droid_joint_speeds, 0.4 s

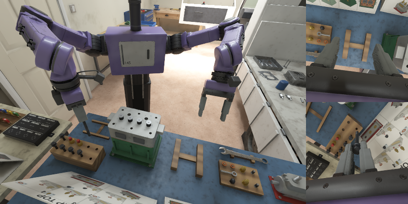R joints 132 34 50 81 94 102 -114, 563 -223 347, 0 0 -100, 90 43 0, 16. L joints 131 49 54 95 89 70 -5, 608 233 339, 42 -18 -89, -41 -91 0, 68. Torso joints 777. Base. Camera 928 -45 701, -75 14 -65, 15 99 3

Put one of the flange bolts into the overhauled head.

[-0.04, -0.28, 0.22, 0.03, 0.07, 0.01, -0.36, 1.00, 0.00, 0.00, 0.00, 0.00, 0.00, 0.00, 0.00, 0.28, 0.000, 0.000, 0.000, 0.000]
